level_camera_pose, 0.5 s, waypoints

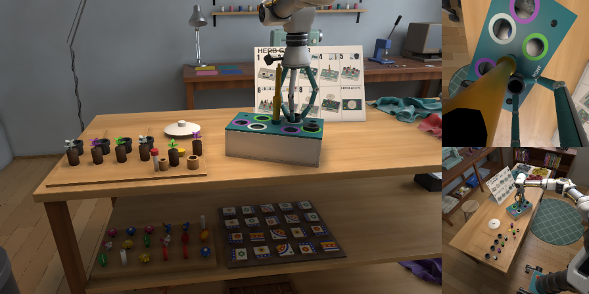R 215 299 891, 4 100 -1, 37 0 93, 39, tips 0 -26 199, 22 13 199, -22 13 199. Base. Camera 408, -1 41 91, 100 2 0
R554575473504600499537500593039t500500500i500500500m500500500 B500500500

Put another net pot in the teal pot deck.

R554577473504600499537499593024t500506499i491494497m509496498
